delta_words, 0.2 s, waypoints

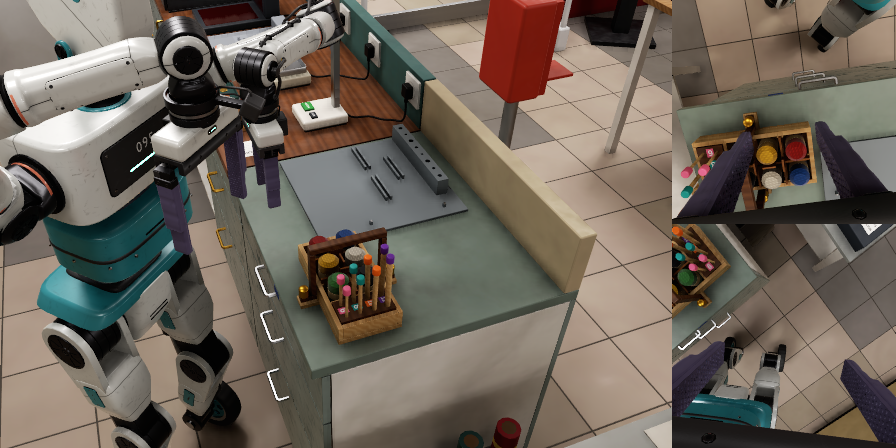R -184 602 736, 0 100 0, -45 0 -89, 128. L -137 773 1023, 1 100 0, -34 1 94, 68. Base. Camera 1024, 0 64 76, 100 1 0

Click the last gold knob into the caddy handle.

R right 0 L left 5 up 15 away 6 tipaway 0 open 12 B500500500
